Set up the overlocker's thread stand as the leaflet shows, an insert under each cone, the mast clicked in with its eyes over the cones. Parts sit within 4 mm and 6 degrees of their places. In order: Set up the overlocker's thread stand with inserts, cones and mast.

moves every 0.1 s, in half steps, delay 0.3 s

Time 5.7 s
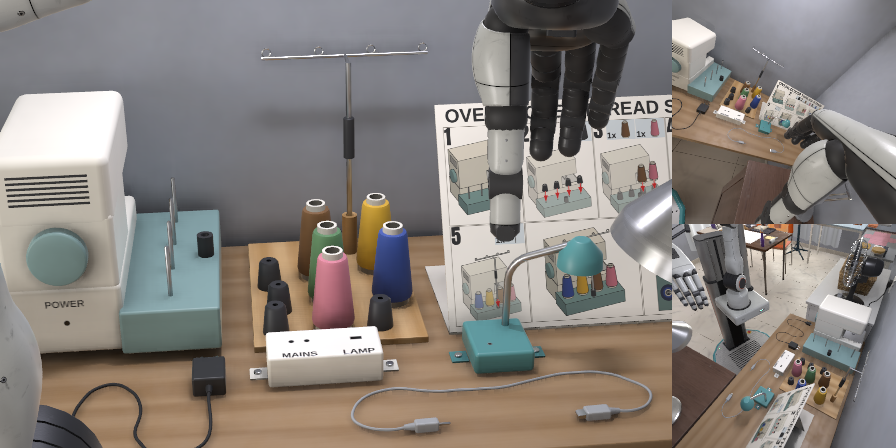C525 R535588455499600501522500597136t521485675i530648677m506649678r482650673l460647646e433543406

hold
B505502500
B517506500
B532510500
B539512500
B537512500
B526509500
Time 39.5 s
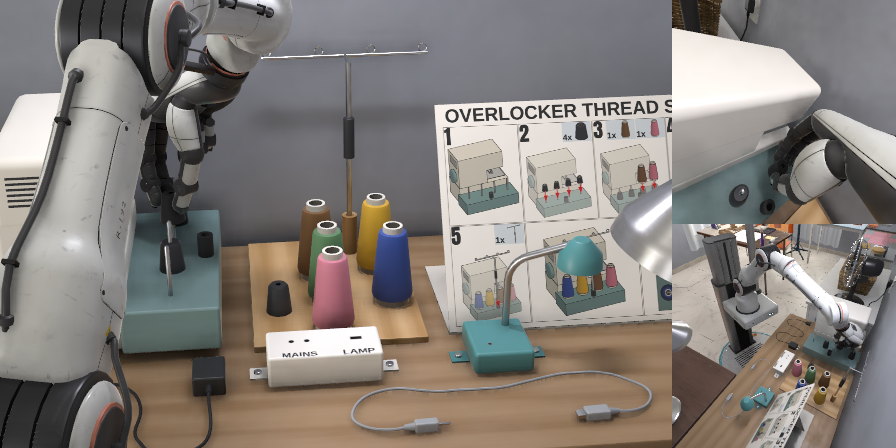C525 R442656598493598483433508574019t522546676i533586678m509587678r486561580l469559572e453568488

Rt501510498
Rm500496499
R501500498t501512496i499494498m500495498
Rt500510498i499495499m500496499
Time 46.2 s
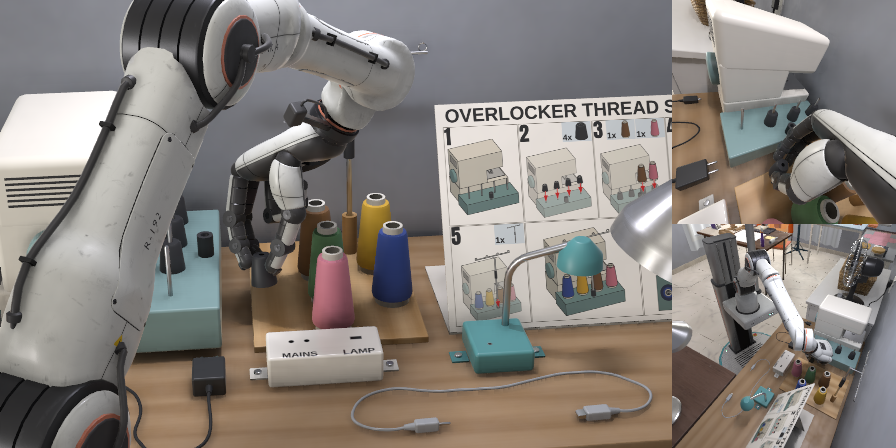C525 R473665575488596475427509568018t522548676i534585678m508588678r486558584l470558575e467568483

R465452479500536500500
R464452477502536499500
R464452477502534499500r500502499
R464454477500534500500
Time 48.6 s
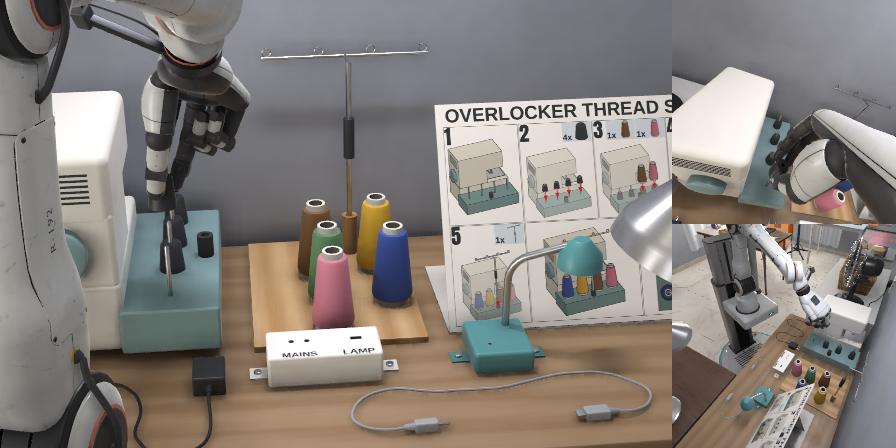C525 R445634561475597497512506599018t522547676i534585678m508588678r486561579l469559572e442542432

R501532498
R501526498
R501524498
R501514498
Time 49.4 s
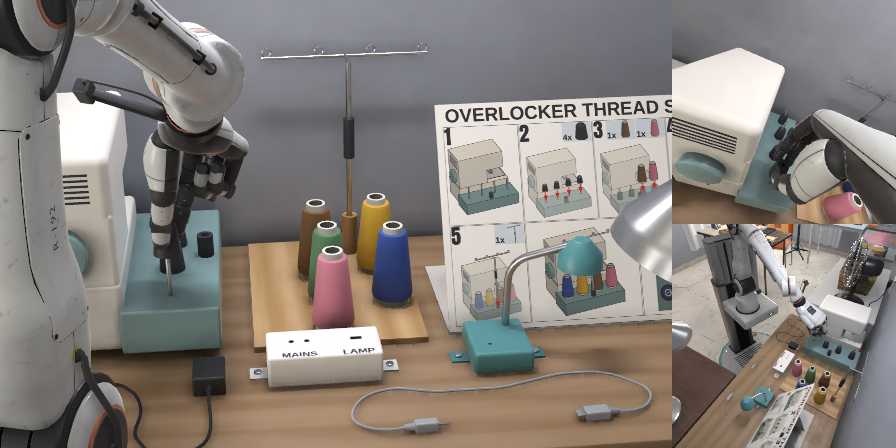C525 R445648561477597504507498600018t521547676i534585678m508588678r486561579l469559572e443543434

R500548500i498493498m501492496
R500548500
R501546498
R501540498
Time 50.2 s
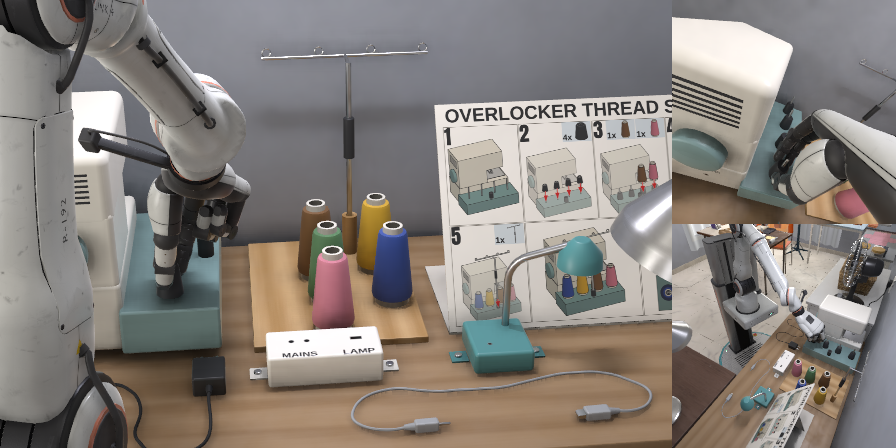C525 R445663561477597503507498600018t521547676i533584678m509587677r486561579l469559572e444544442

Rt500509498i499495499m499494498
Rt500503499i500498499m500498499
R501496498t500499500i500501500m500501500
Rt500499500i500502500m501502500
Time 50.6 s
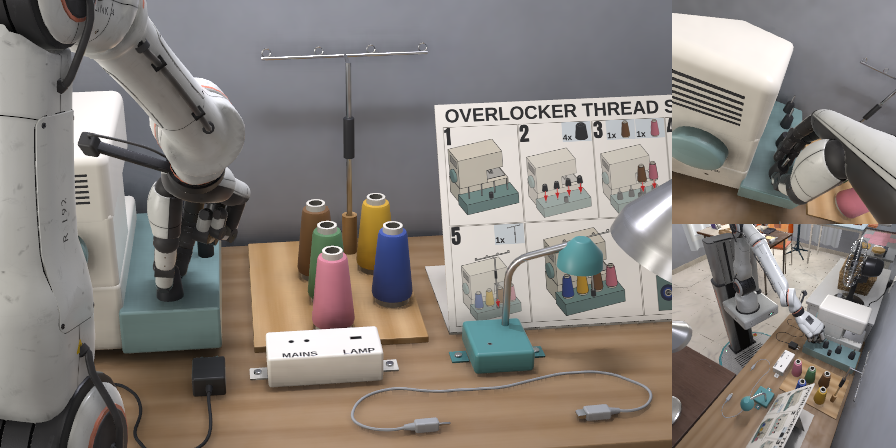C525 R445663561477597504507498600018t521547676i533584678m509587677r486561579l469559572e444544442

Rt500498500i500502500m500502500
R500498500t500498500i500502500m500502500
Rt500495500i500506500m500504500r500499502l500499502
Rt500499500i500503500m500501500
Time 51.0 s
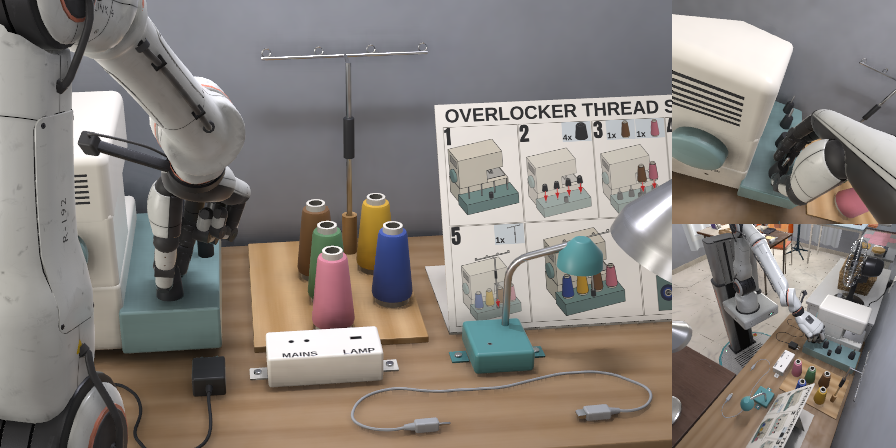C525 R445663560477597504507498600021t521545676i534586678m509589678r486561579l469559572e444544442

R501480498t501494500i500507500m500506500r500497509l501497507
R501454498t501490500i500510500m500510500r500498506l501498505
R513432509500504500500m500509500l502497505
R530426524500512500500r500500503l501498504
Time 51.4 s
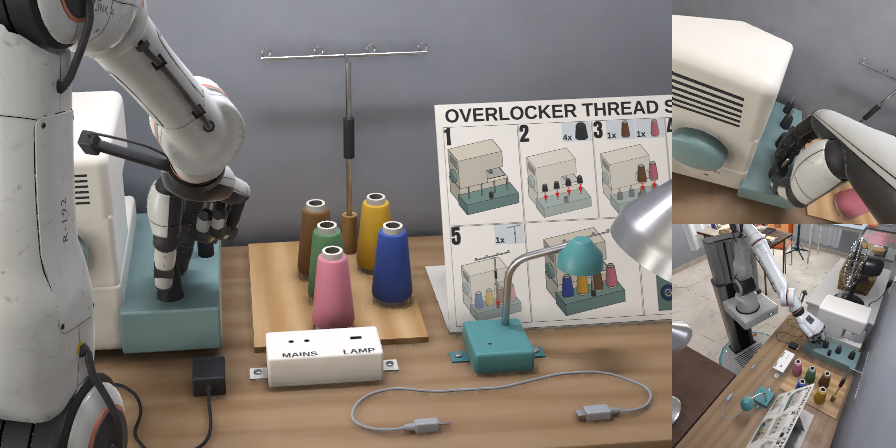C525 R445663561477597503507498600028t521542676i534591678m509592678r486560581l469558574e444544442

R553440547499520502500
R570466561499524502500r500500503
R581484570498524501500r500500503l500500502
R584488573500526500500r500500503l500501502
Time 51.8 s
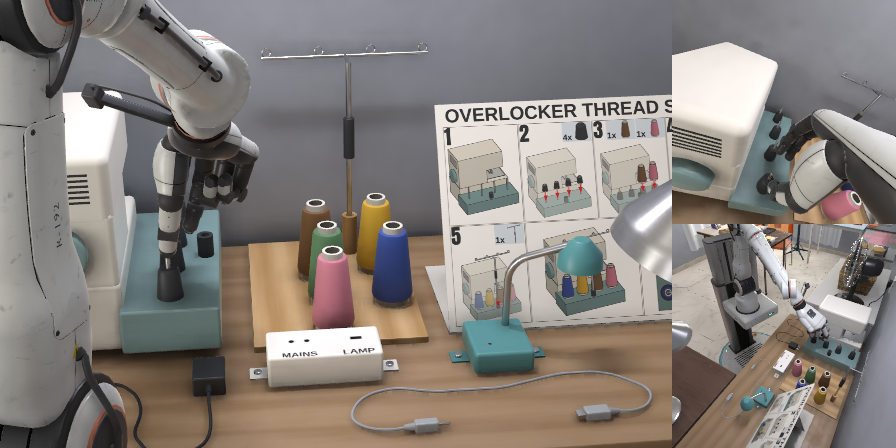C525 R449649565477597506513498599048t521532676i534601678m509601678r486558589l470555581e443543437

R582490572502528499500
R579492570502526499500r500499502l500501501
R579492570502526499500
R581492570502528499500
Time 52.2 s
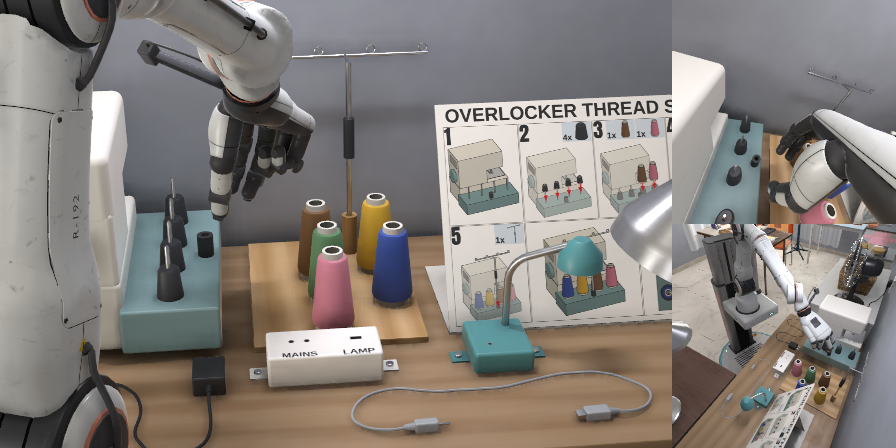C525 R469645582476597509534500594048t521531676i534601678m509601678r486558593l470555584e449546452

R568492561502524499500
R550494543503518497500
R533496528503512497500
R517496516
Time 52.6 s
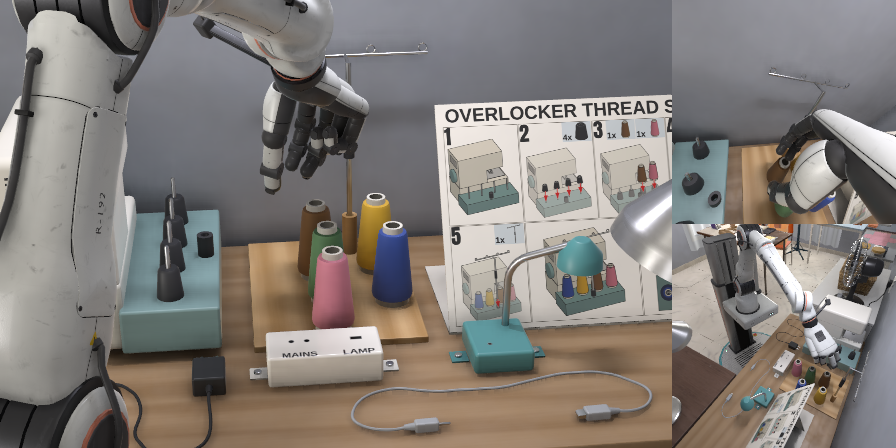C525 R484644596477597512550501587048t521531676i534601678m509601678r486557594l469555584e453550462

R509498508502504499500
R505498503
hold
hold
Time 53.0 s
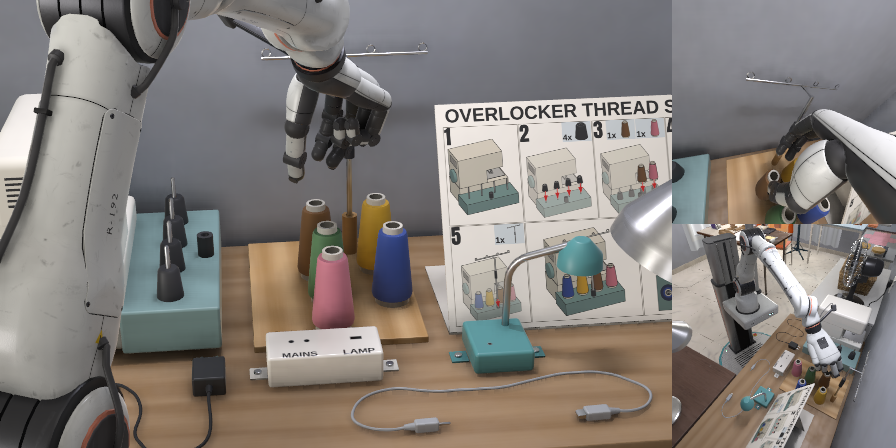C525 R490643602478597514556501583048t521531676i534601678m509601678r486557594l469555584e456554468

hold
R498498501496500495500
R499498502495500489500
R499500502495500489500
R500500500496500493500
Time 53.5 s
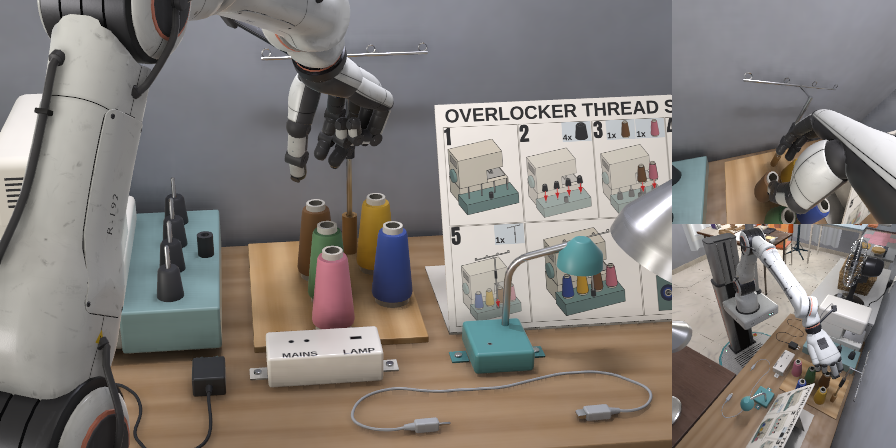C525 R491643602478597515556500583048t521531676i534601678m509601678r486557594l469555584e456554469

hold
R499498498499500498500
R499498498499500498500
hold
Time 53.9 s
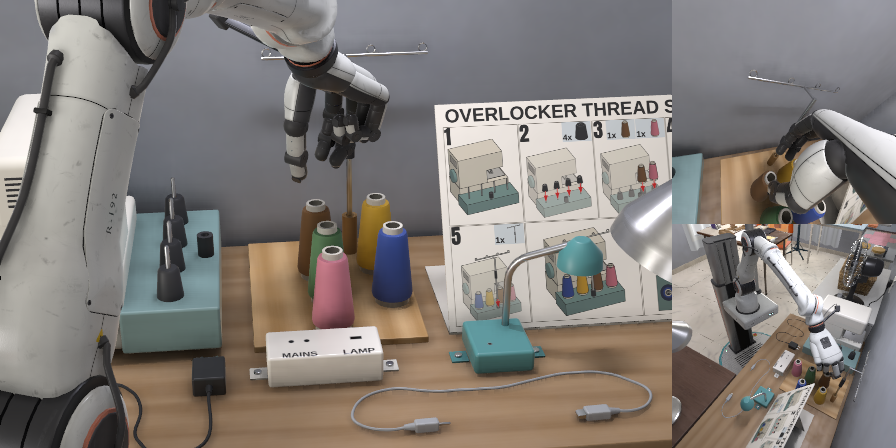C525 R491644603485598511557500582048t521531676i534601678m509601678r486557594l469555584e455555470

hold
hold
R499524498
R499548496
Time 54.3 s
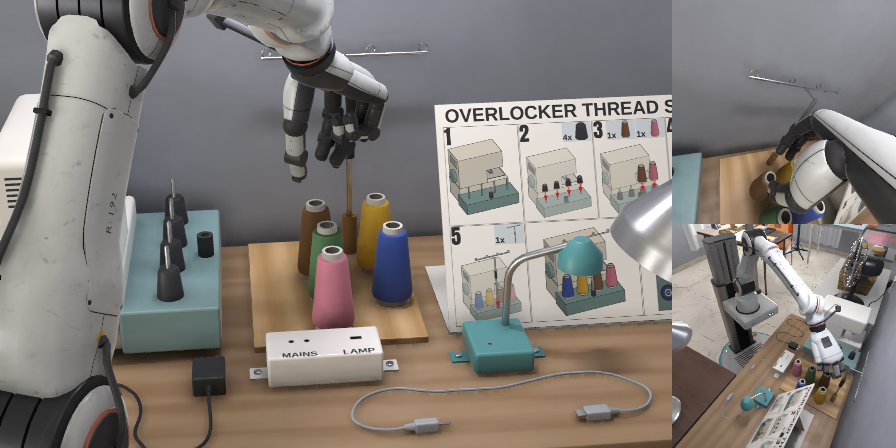C525 R491644603486598510557500582048t521531676i534601678m509601678r486557594l469555584e455555470

R499568496
R499568498500500500500
R499566498
R499550498
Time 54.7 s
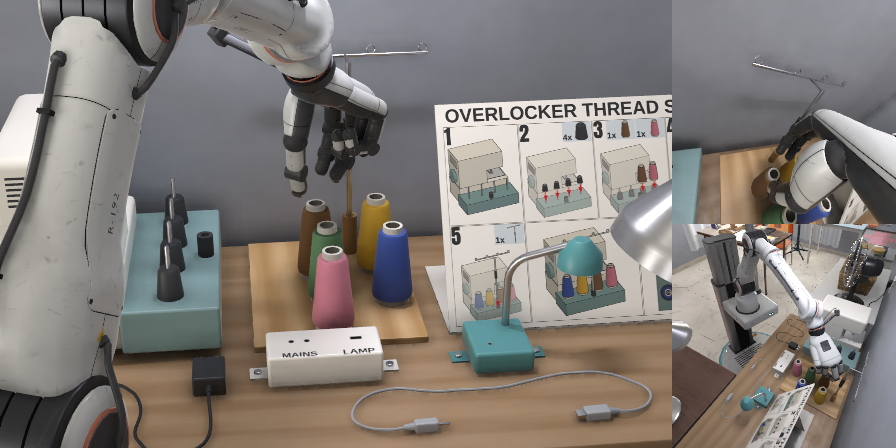C525 R491651602486598510556500583048t521531676i534601678m509601678r486557594l469555584e455556471

R499528496
hold
hold
hold
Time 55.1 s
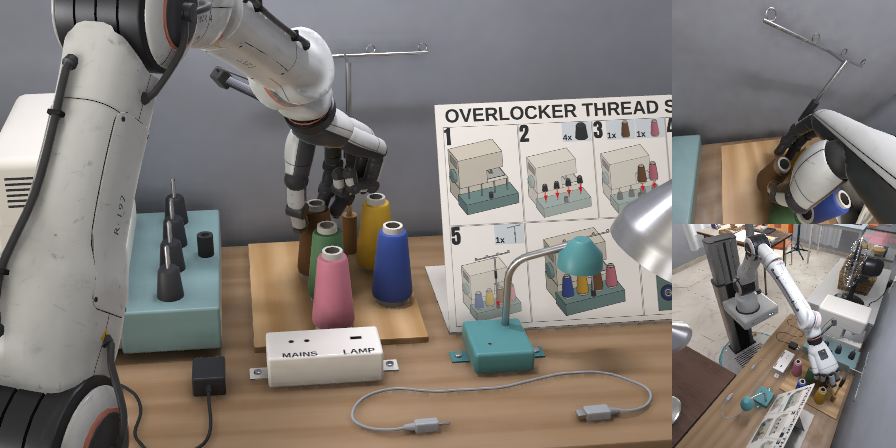C525 R491664602486598510556500583048t521531676i534601678m509601678r486557594l469555584e457558476

Rt500502501i500497500m500498501
Rt500504501i500494500m500496501
Rt500504500m500495500
Rt500506500i500494500m500494500
Rt500506500i500494500m500494500
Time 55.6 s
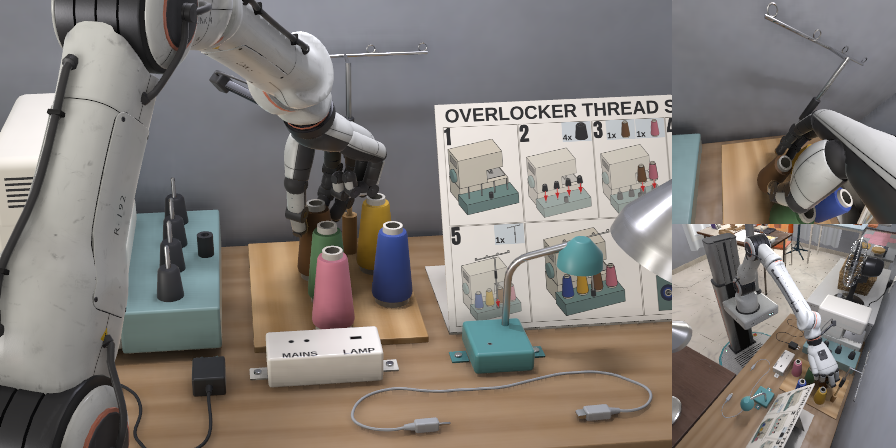C525 R490664602486598510557500583046t522532677i534599678m509601678r486557594l469555584e457558476

Ri500494500m500494500
Rt500501499i500499499m500498499
Rt500507498i499497499m500497498r500500499l501500499
Rt501513496i499495498m499495497r500500496l501501496
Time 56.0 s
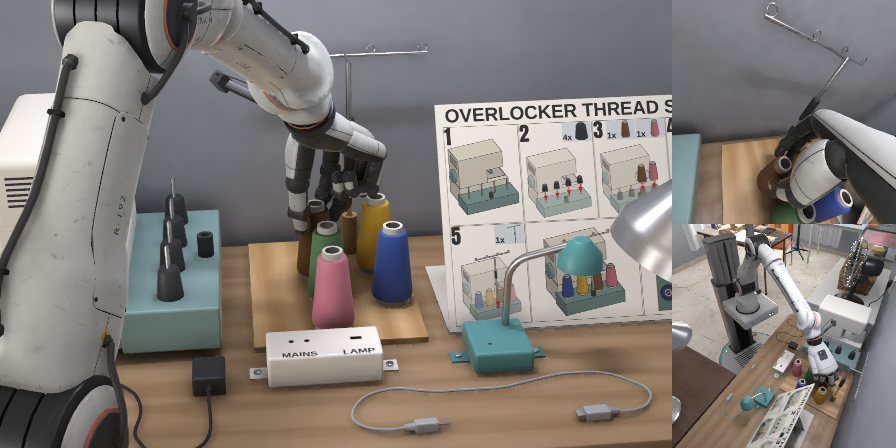C525 R490664602486598510557500583035t522537677i534592679m509594679r486557594l469555584e457558476

Rt501517496i499493498m499493497
R501492498r500500496l501501496
R501468498t501515497i499493498m500493498r500500496l501501497
R499440498r500500496l501501497
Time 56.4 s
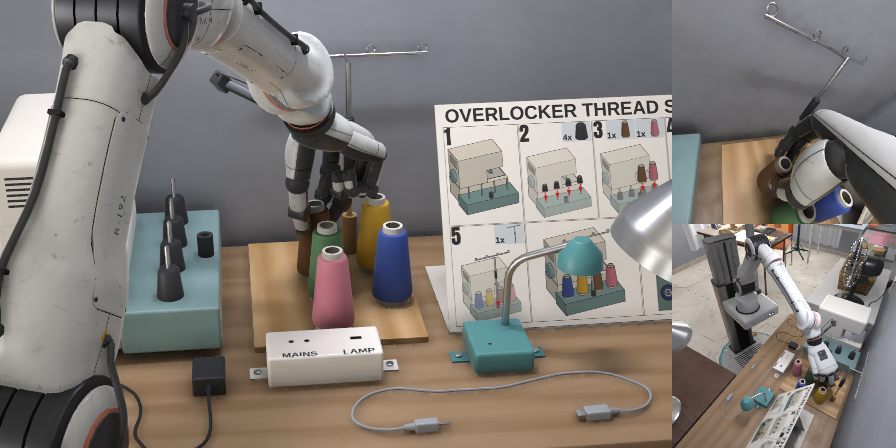C525 R490664602486598510557500582033t522538676i534592678m509594678r486557591l470556582e457559476

R498412499r500501496l500501497
R489400497500496500500r500501496l500500497
R461408495499486498500r499501496l500501497
R429426492498476499500
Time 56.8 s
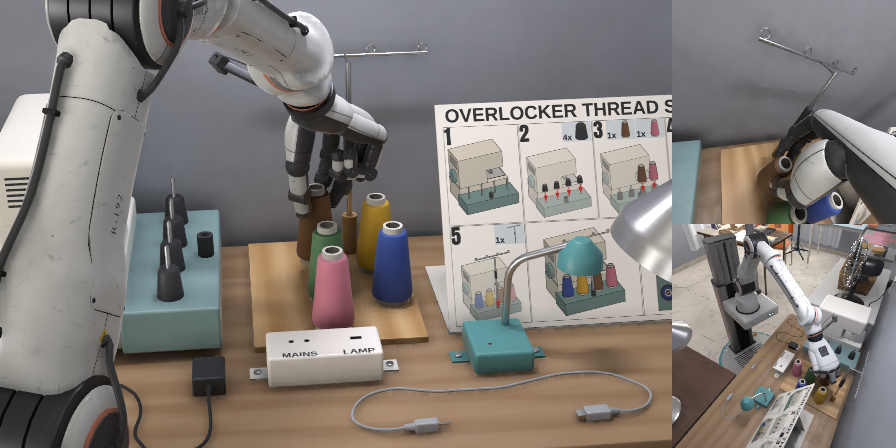C525 R490655602486598510557500582032t521539676i534591678m509593678r486557587l470557578e456557474

R407442490498472501500r499501497l500501497
R401454490499470502500
R397460489499468502500
R397460489501468502500r500502499l500501499
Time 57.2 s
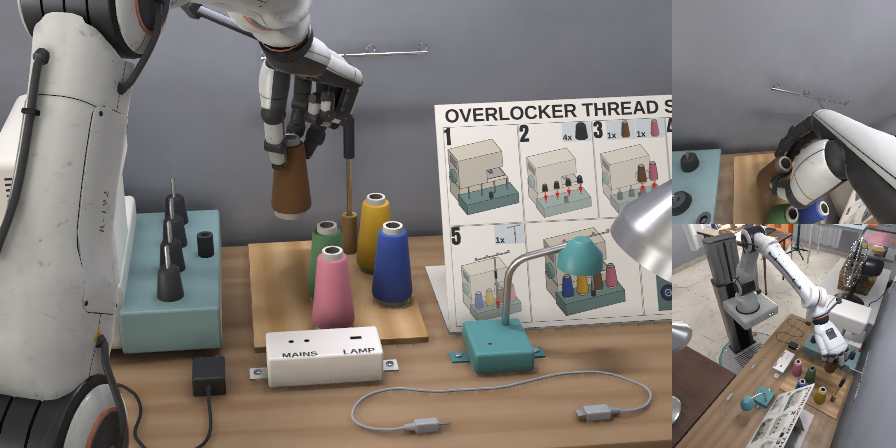C525 R480637601486599508546499589032t521539676i534591678m509593678r486558582l470558575e453553467

R399460488501470502500
R405464489499472502500
R423480494499476502500r500502499
R446494495499484502500
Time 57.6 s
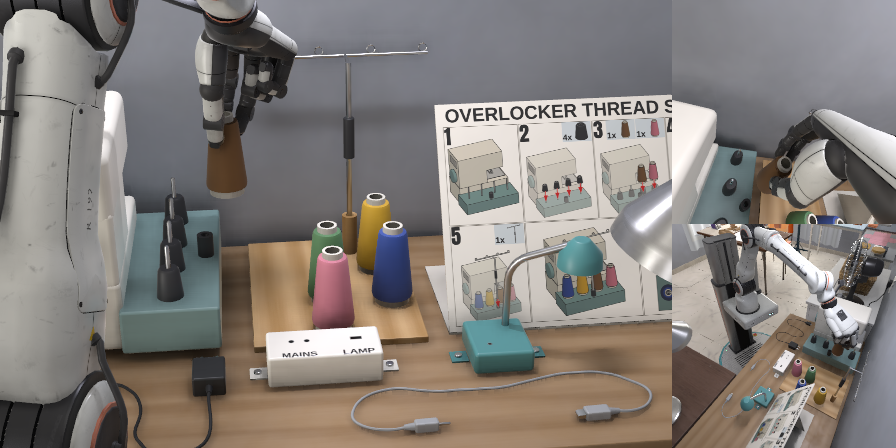C525 R458629599484599505525499597032t521539676i534591678m509593678r486559580l469559572e448550462

R467504495499490502500
R484508494501494502500
R494510495501496502500
R499506498
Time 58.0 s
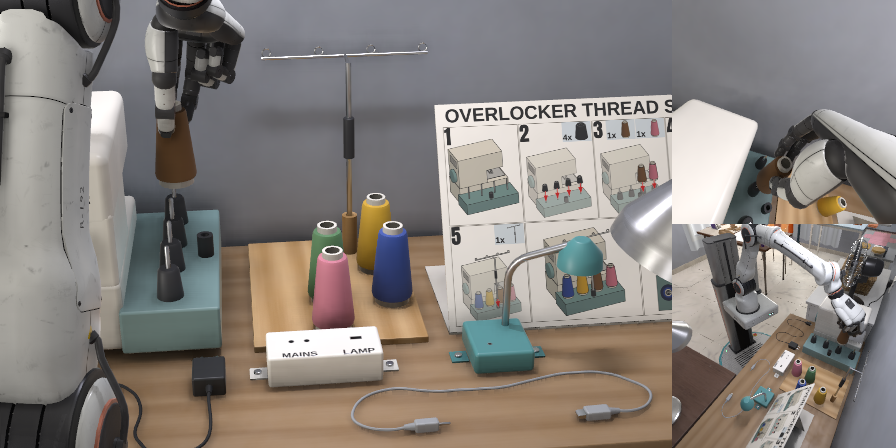C525 R443625598484599502510500599032t521539676i534591678m509593678r486561579l469560572e445549461

R502502499501498502500
R499500498
hold
hold
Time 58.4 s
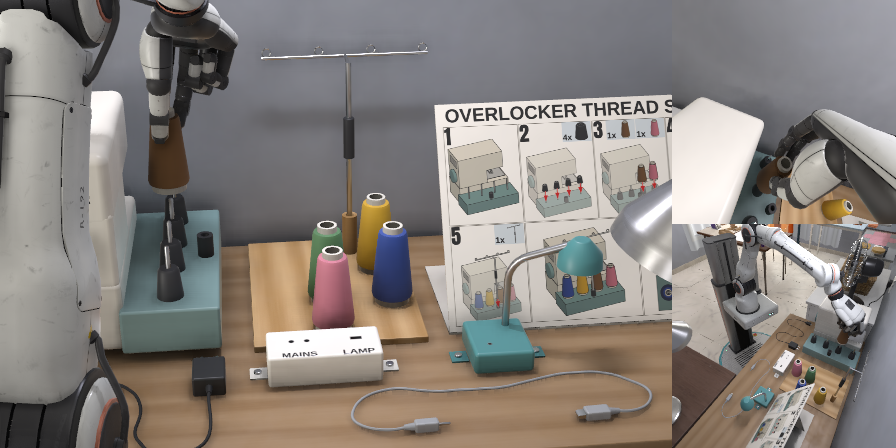C525 R441627598483599501508500600032t521539676i534591678m509593678r486561579l469560572e445549461

hold
R501518498
R502538499499500498500
R500552500
R499554498
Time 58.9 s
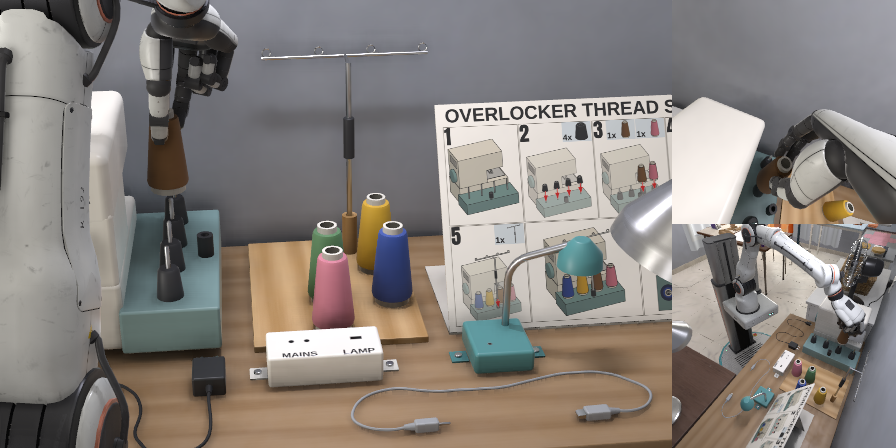C525 R441628598483599501507500600032t521539676i534591678m509593678r486561579l469560572e445549461

R501550496
R501546496
R501542498
R501540498
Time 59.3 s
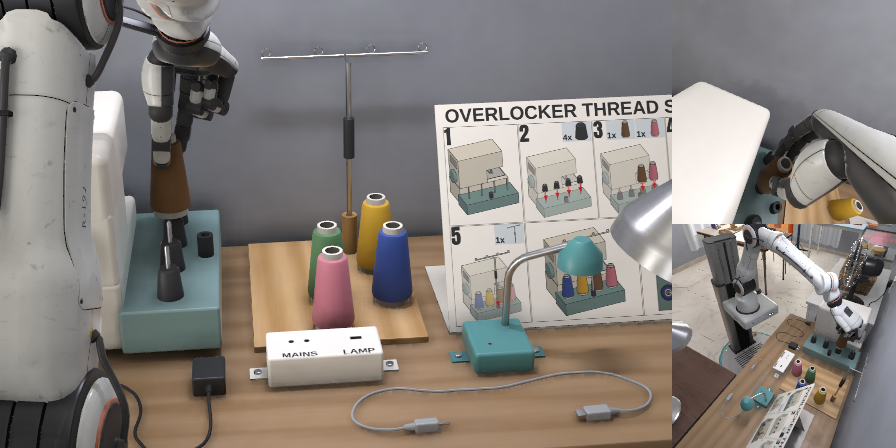C525 R441638598484599501507501600032t521539676i534591678m509593678r486561579l469560572e445550464

R501522498
hold
hold
hold
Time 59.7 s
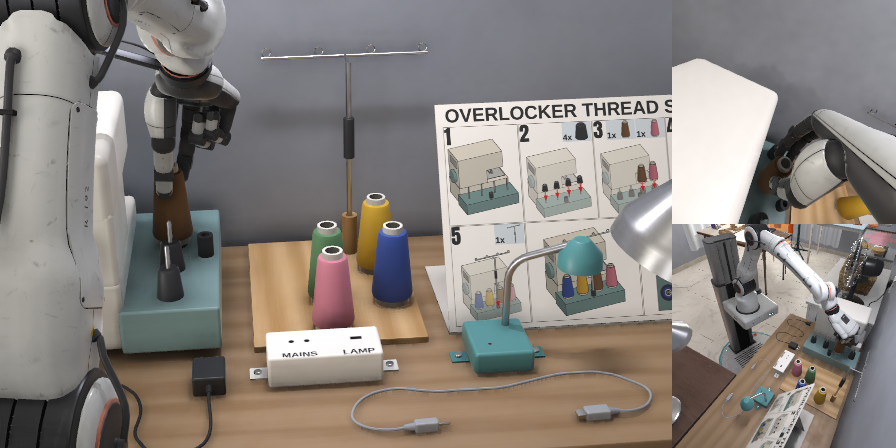C525 R441648598484599501507501600032t521539676i534591678m509593678r486561579l469560572e445552466

Rt502511498i499494499m500495499
R499498498t501504499i500498499m500498499
Rt500499500i500501500m500501500
Rt500499500i500501500m500501500
R501498498t500498500i500502500m500502500
Rt500498500i500503500m500503500
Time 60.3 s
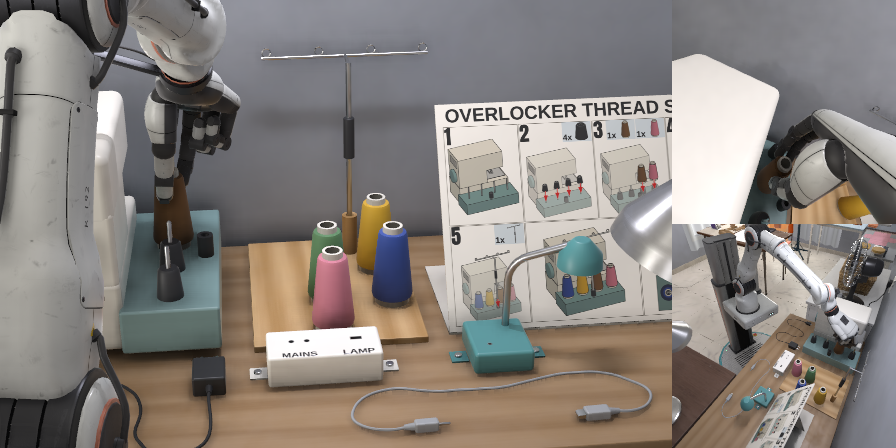C525 R441649598484599501507500600033t521539677i534592678m509594678r486561579l469560572e445552466

Rt500495500i500507500m500506500r500499502l500499502
Rr500500505
Rr500497508l501497507
R501492498r500498504l502496506
R503472497501502502500r500496506l501498507
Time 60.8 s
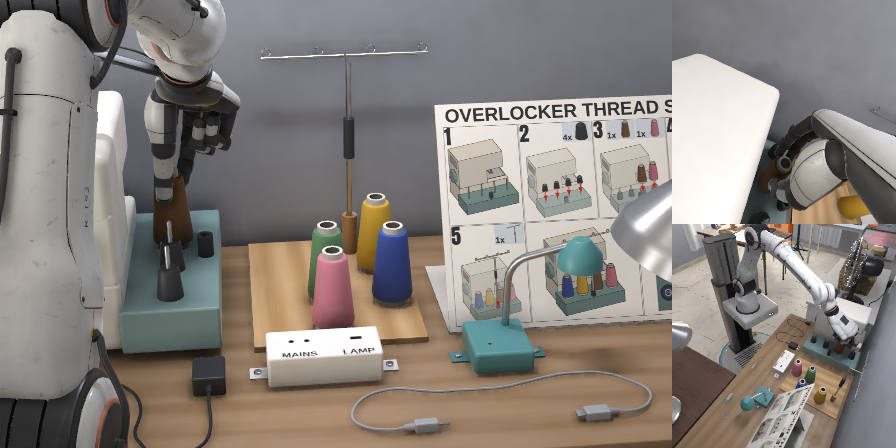C525 R441649598484599501507500600040t521535677i534596678m509598678r486561580l469559572e445552466

R512452492501504502500i499501500r500498507l501499505
R544458472502512506500l500501504
R576478453503520510500r500500503l500500503
R595498441503524512500r500501501
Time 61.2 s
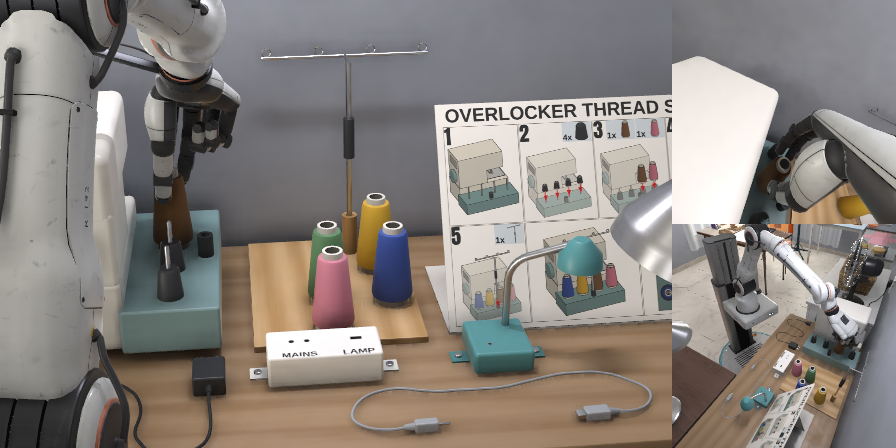C525 R441647598483599501508500600047t521532677i534600678m509601678r486558587l470555580e445551466

R597508440503524512500
R595516441503524512500
R596518442503522512500l501500500
R597520440503524512500
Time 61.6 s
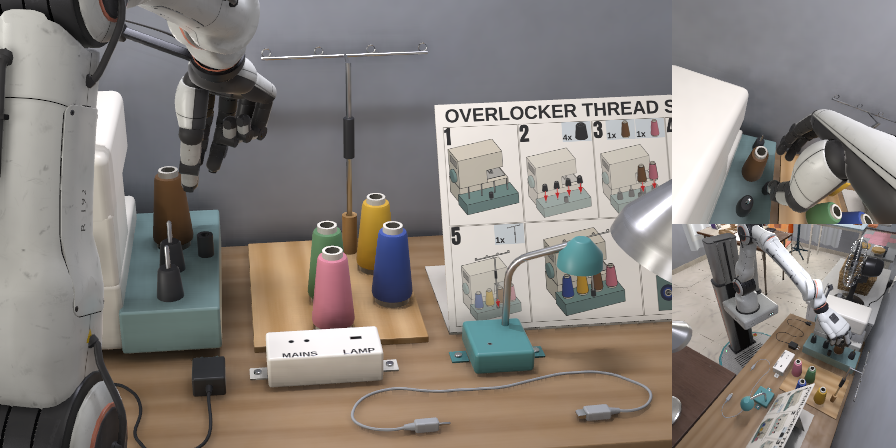C525 R455641590478597506521499598048t521532677i533601678m509601678r486557593l469556584e447547456

R595520441503524512500
R593524439503524510500
R586526445503522510500
R569528457502518508500
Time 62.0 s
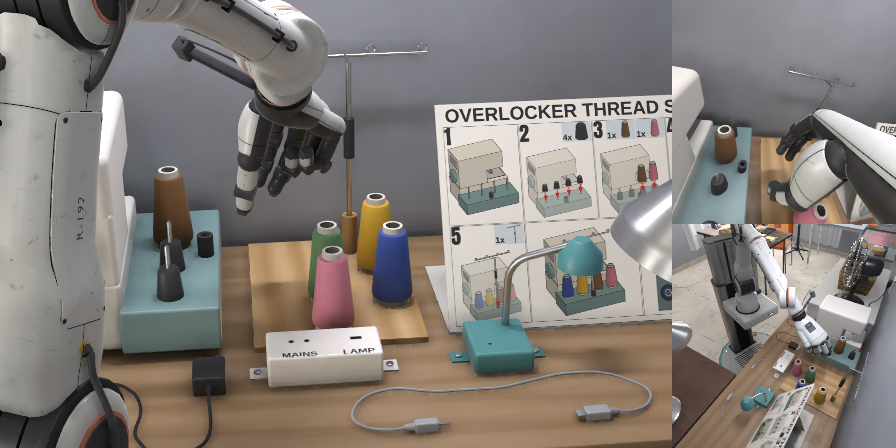C525 R475645578470594514538498593048t521532677i533601678m509601678r486557593l470556585e450545448

R549526469500514506500
R524522482499508502500
R510514491500504500500
R503508497
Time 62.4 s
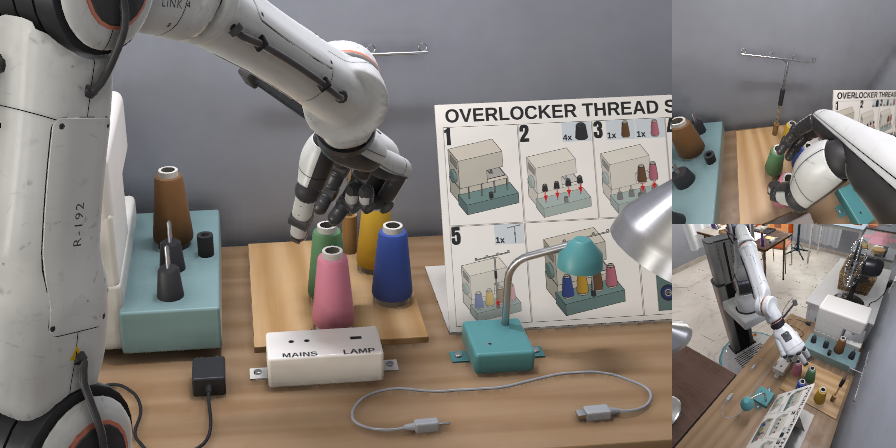C525 R493650567466591522552499585048t521532677i533601678m509601678r486557593l470556585e453545445

R499504498
hold
hold
R499498498
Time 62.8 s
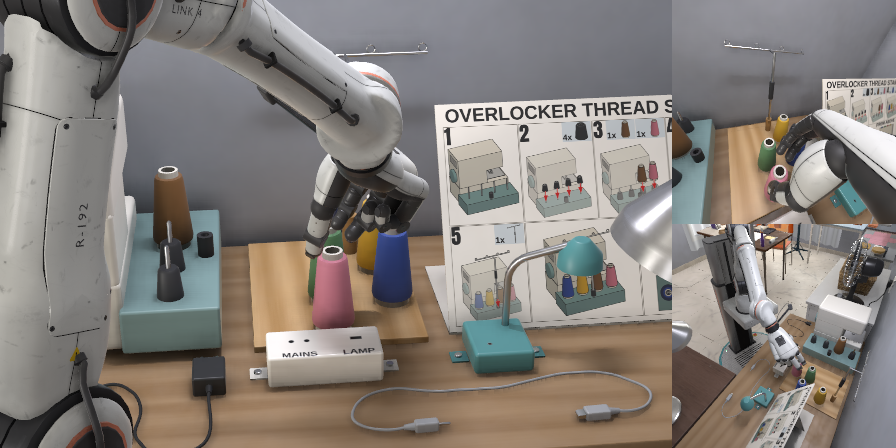C525 R497653565465591524556500583048t521532677i533601678m509601678r486557593l470556585e454545446

hold
R501502498
R502518499500502500500
R504538499
R502546499
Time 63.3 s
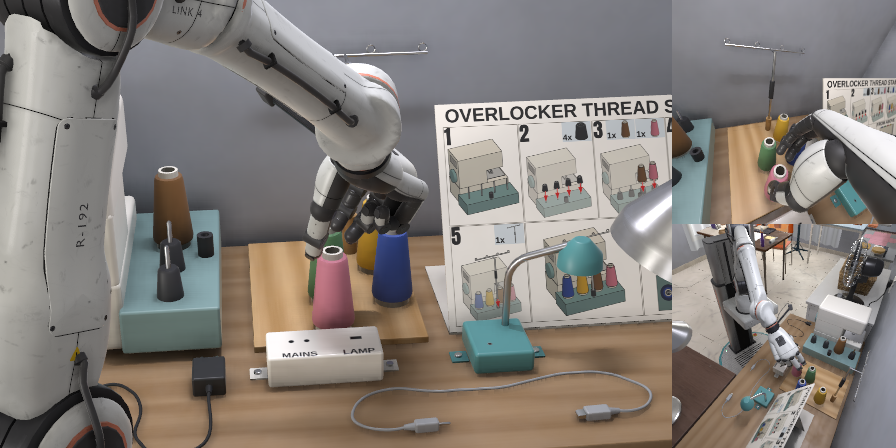C525 R497654565465591524556500583048t521532677i533601678m509601678r486557593l470556585e454545446

R502540499
R499522498
R499506498500500500500
hold
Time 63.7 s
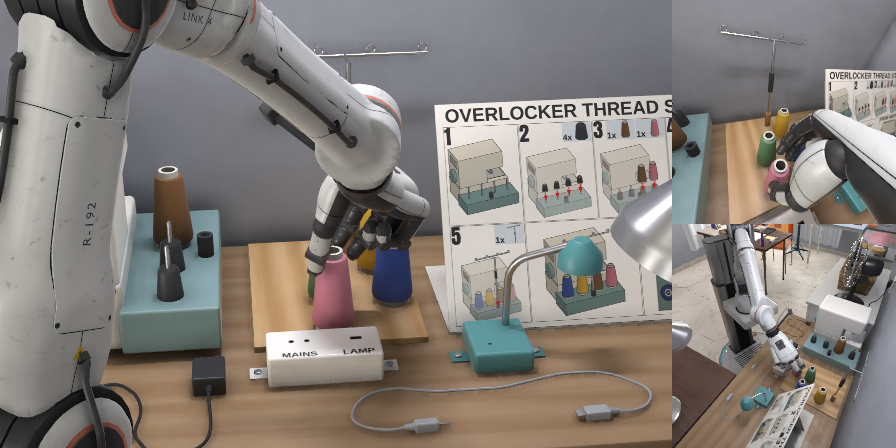C525 R497661565465591524556500583048t521532677i533601678m509601678r486557593l470556585e457546449

R499498498
Rt500503500i500497500m500497500
Rt500505500i500495500m500495500
Rt500505500m500495500
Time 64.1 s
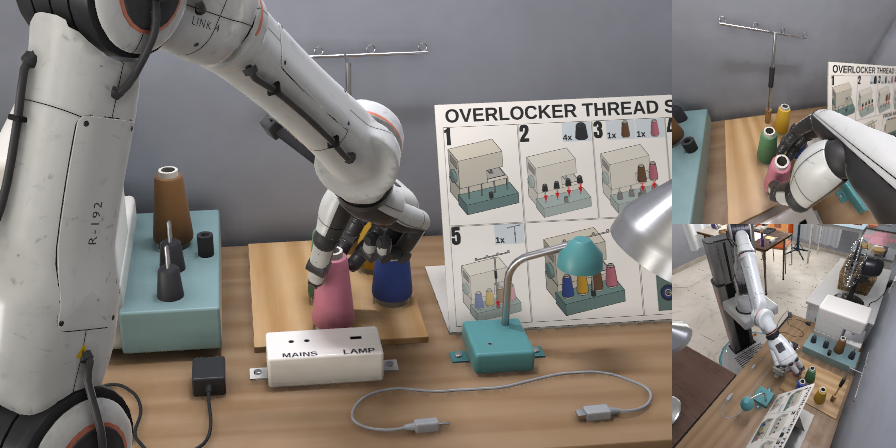C525 R497664565465591524556500583048t521532677i533601678m509601678r486557593l470556585e458547451

Rt500505500i500495500m500495500
Rt500504500i500495500m500495500
Rt500504500i500495500m500499500
Rt500501500i500499500m500499500
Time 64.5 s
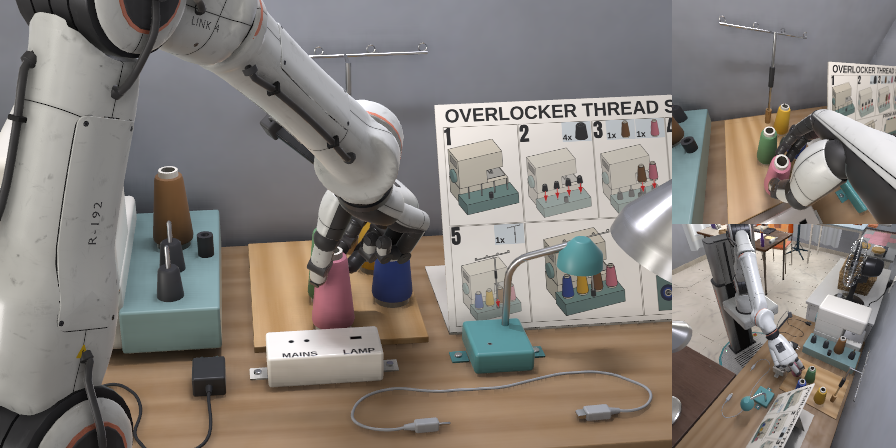C525 R497664565465591524556500583037t521537677i533596678m509596678r486557593l470556585e458547451

Rt500507498i500498499m500497498r500500499l500500499
Rt501512497i499495499m500493498r500500496l500500496
Rt501513496i499494498m500493497l501500496
R499494498t501513497m500493498r499500496l501501496
R499472498t501513497i499493498m500493498r499500496l501501496
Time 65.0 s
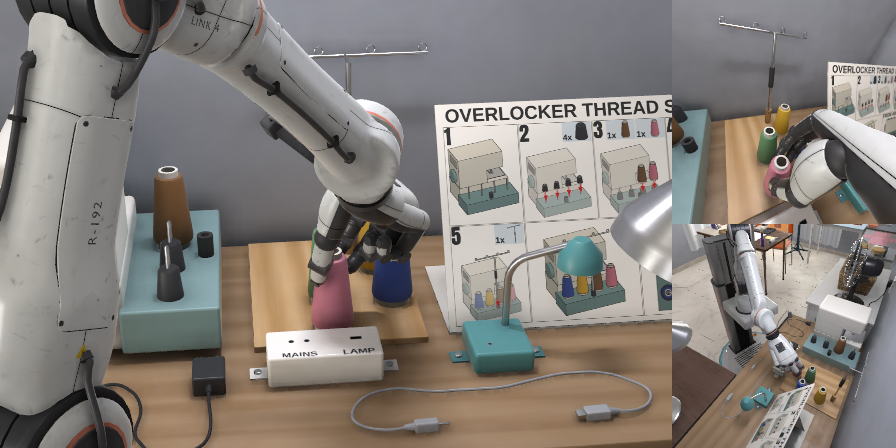C525 R497664565465591524556500583035t522538677i534594678m509595678r486557593l470556584e458547451

R500442500499498502500r500500496
R502414499499496504500t501514497m500492498r500501496l500501497
R501402498498494507500t501515496r500501496l500501497
R500394500496494507500m499492497r500501496l500501497
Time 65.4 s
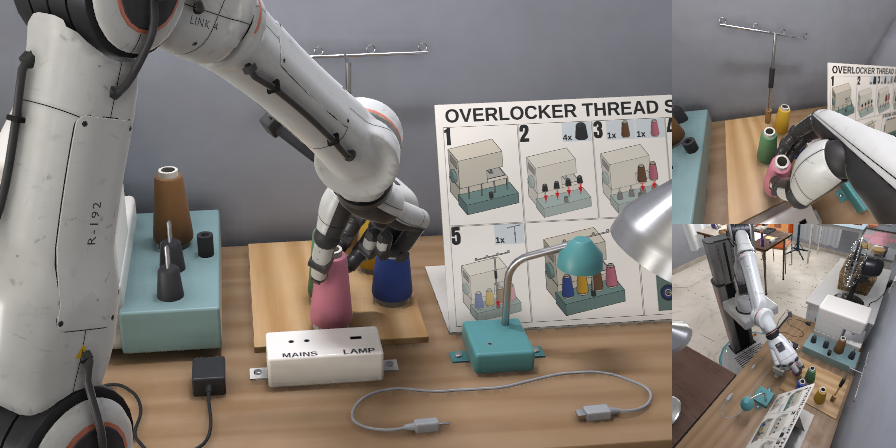C525 R497660565465591524556500583033t521539676i533593678m509594678r486557587l470557579e456546448

R497392505493494506500t501515497r500501496l500501497
R481400520491496505500
R463410536491496505500i499493498r499502498l500501498
R444430550492498502500
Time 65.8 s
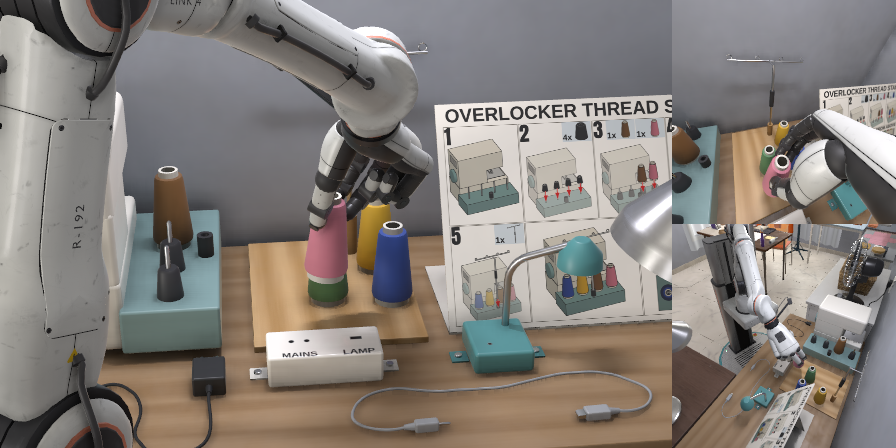C525 R497642565461589521553503584032t521539676i533593678m509594678r486558583l469558575e453545444

R432448560492500500500
R420464568494504500500r500502499
R420476568499506496500
R418482568503506495500
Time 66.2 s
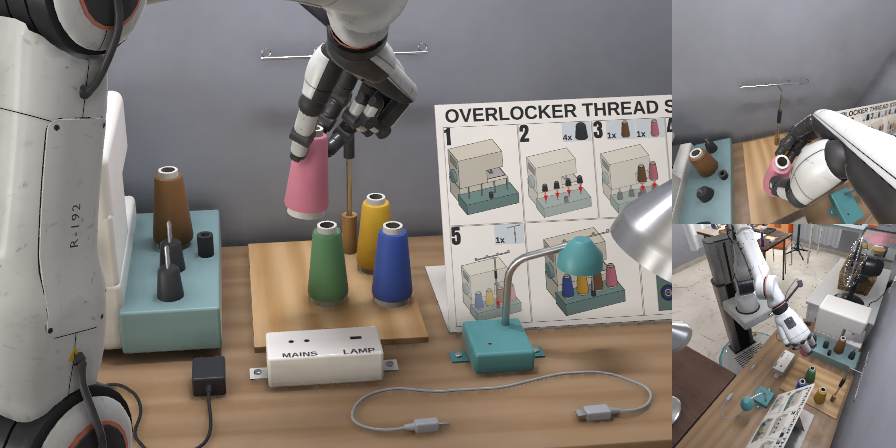C525 R488622574458590514552511585032t521539677i533593678m508593678r486560580l469559573e451545446

R418482568505506496500
R418486568505508496500
R418486568507508496500
R419492566509506495500
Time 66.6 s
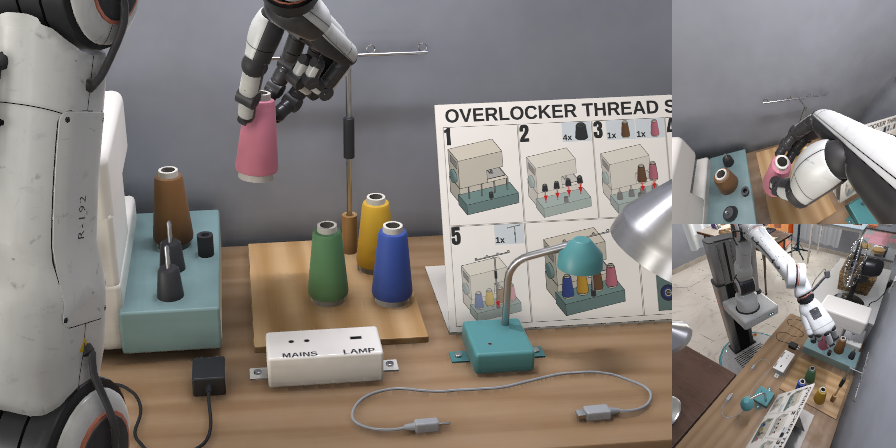C525 R472618587461591514555511583032t521539677i533593678m508593678r486561580l469559572e450546451

R421500563510506497500
R424516560510506497500
R436532552508504500500
R458540533508502500500
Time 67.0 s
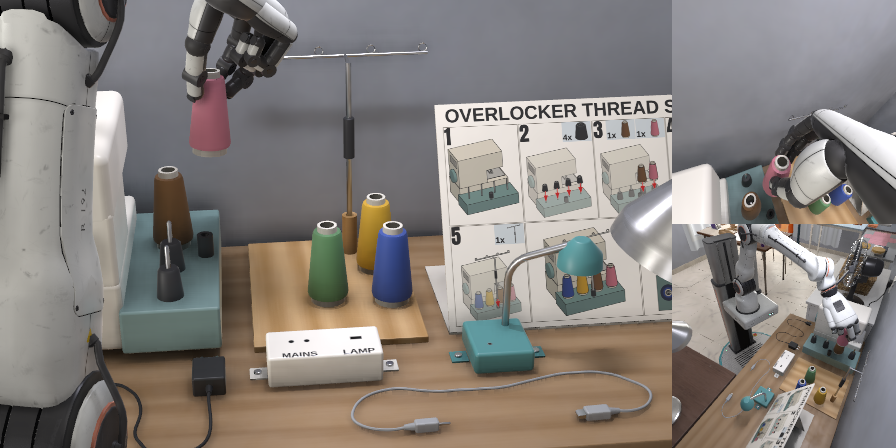C525 R455616603465592519560507580032t521539677i533593678m508593678r486561579l469559572e446548459

R478540517506502500500
R493528504504502501500
R500518500
R503512497502502499500
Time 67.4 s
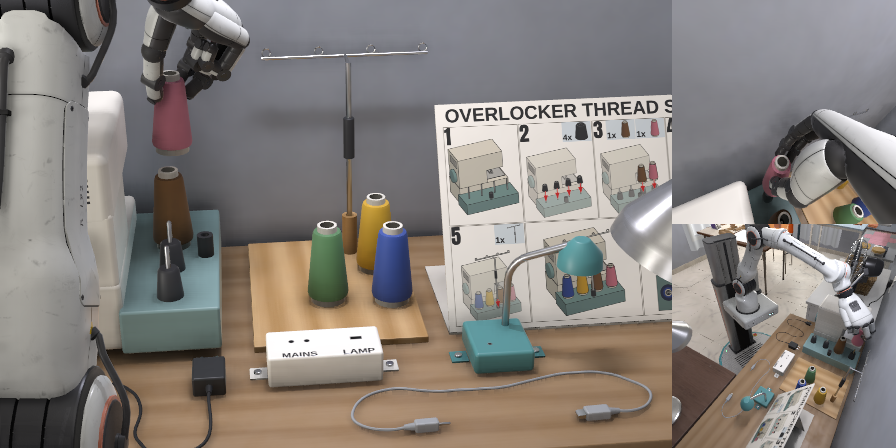C525 R441622614467591524562502578032t521539677i533593678m508593678r486561579l469559572e443552467

R503508495
R501502496502500499500
R501500498
hold
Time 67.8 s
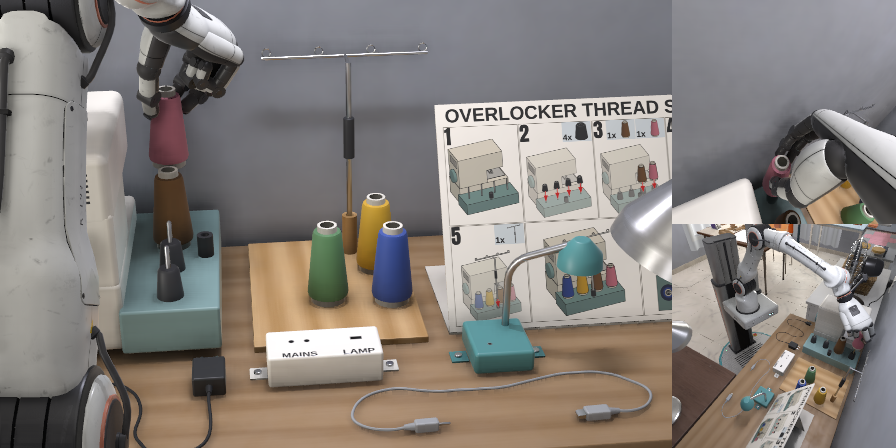C525 R440627616467591526563501578032t521539677i533593678m508593678r486561579l469559572e442552468

hold
hold
hold
hold
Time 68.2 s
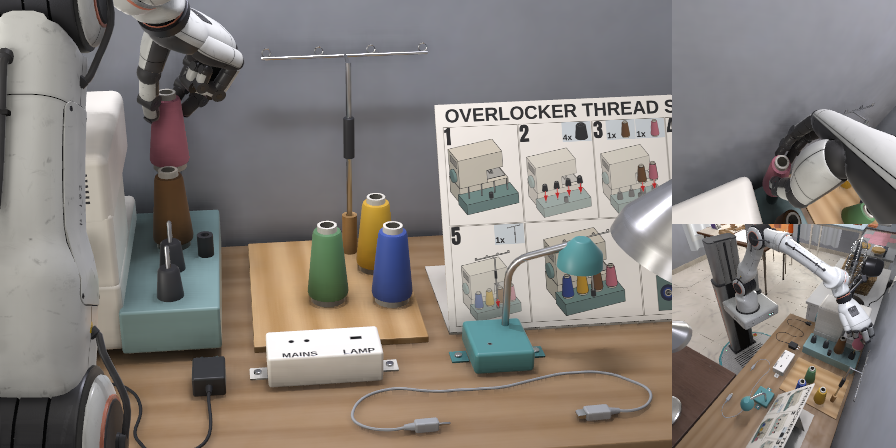C525 R440628615468591527563500578032t521539677i533593678m508593678r486561579l469559572e442552468

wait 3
R503506497495500497500
R504516499493500496500
R501530502494500495500
R500540500
R499546498
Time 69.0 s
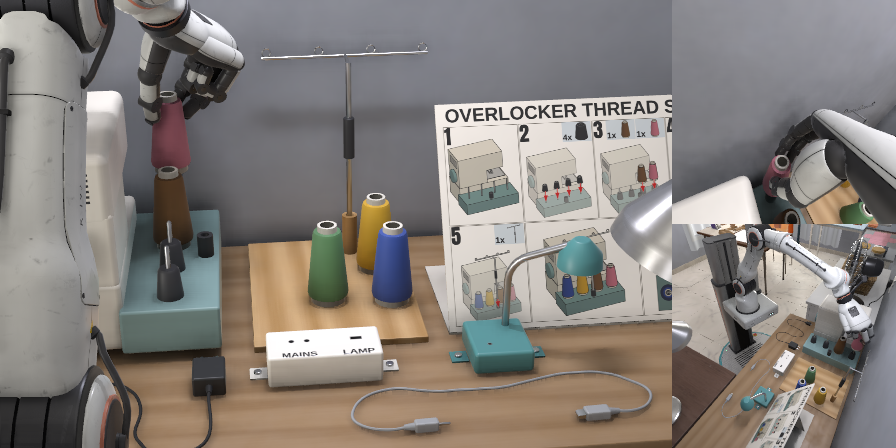C525 R440629615469592524563501578032t521539677i533593678m508593678r486561579l469559572e442552468

R501546496
R501544496
R501538498
R501538498
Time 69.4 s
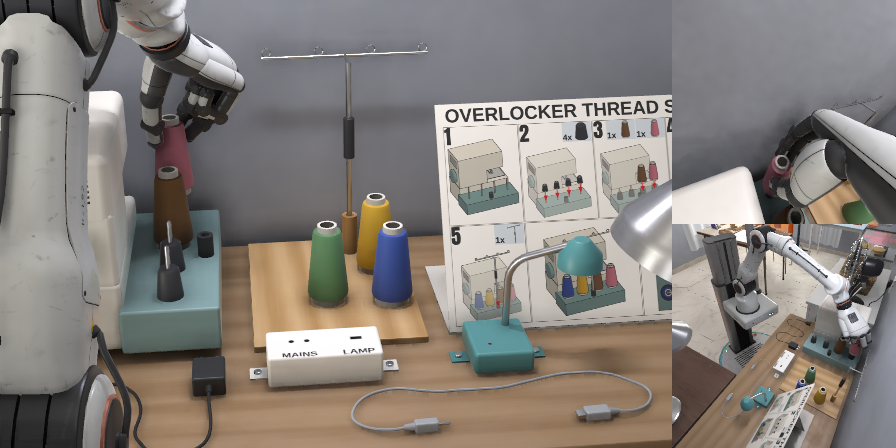C525 R440638616470593523563501578032t521539677i533593678m508593678r486561579l469559572e442554471

R501534498
R501520498
hold
hold
